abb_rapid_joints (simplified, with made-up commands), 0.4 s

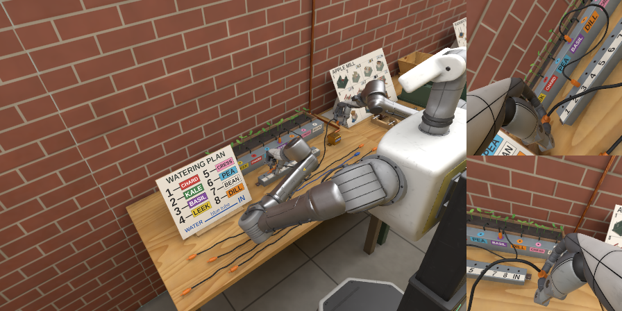R joints 18 52 -16 134 40 -85 71, 570 -287 209, 7 36 -93, 97 -25 -3, 2, tips 18 38 122, 19 63 124, 7 49 68, -11 47 60. L joints 39 31 -60 119 2 -100 54, 593 112 123, 17 30 -94, -98 18 -12, 2, tips 17 -37 122, 19 -62 123, 7 -49 67, -11 -47 60. Torso joints 764. Base. Camera -228 740 1003, 70 -38 -60, -55 -83 -12
T_ROB_R: MoveAbsJ [18.0,52.2,-16.0,133.6,39.8,-84.8,70.8], v10, fine, tool0;
T_ROB_R: g_MoveTo 2.2;
T_ROB_R: Set_thumb [17.6,37.8,121.6];
T_ROB_R: Set_index [18.7,63.3,123.8];
T_ROB_R: Set_middle [7.1,49.2,67.6];
T_ROB_R: Set_ring [-11.1,47.2,60.3];
T_ROB_L: MoveAbsJ [38.5,31.0,-59.6,119.4,1.7,-99.6,54.3], v10, fine, tool0;
T_ROB_L: g_MoveTo 2.4;
T_ROB_L: Set_thumb [17.4,-36.9,121.9];
T_ROB_L: Set_index [19.1,-62.1,123.2];
T_ROB_L: Set_middle [7.0,-48.8,67.3];
T_ROB_L: Set_ring [-11.1,-46.7,60.3];
Set_torso [764.3];
Set_base [0.0,0.0,0.0];

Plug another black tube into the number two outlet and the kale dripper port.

T_ROB_R: MoveAbsJ [27.0,44.6,-23.5,132.4,35.0,-89.4,77.3], v300, fine, tool0;
T_ROB_R: g_MoveTo 0.0;
T_ROB_R: Set_thumb [16.6,48.8,117.7];
T_ROB_R: Set_index [20.6,50.3,116.8];
T_ROB_R: Set_middle [7.1,49.2,67.7];
T_ROB_R: Set_ring [-11.1,47.2,60.4];
T_ROB_L: MoveAbsJ [35.5,36.9,-50.0,126.3,8.8,-97.5,56.5], v150, fine, tool0;
T_ROB_L: g_MoveTo 0.0;
T_ROB_L: Set_thumb [19.4,-52.9,115.9];
T_ROB_L: Set_index [20.8,-50.0,118.2];
T_ROB_L: Set_middle [7.0,-48.1,67.5];
T_ROB_L: Set_ring [-11.1,-46.6,60.4];
Set_torso [763.4];
Set_base [0.2,0.0,0.0];
